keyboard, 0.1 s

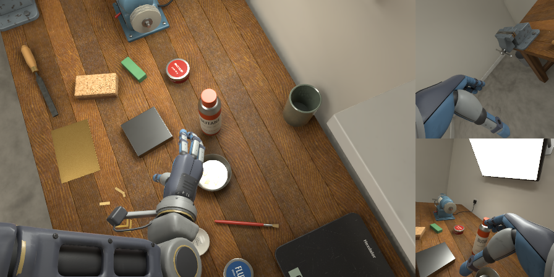R -90 583 163, -35 74 57, 56 -31 76, 81, tips 13 -10 103, 18 89 104, 3 90 105, -11 90 102. L -777 575 345, 0 100 0, 40 0 -92, 81, tips 13 10 103, 18 -89 104, 3 -89 105, -11 -90 102. Camera 783, -3 95 32, 100 4 0

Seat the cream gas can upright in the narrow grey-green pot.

R> d7 f5 w3 i2 e3 j2
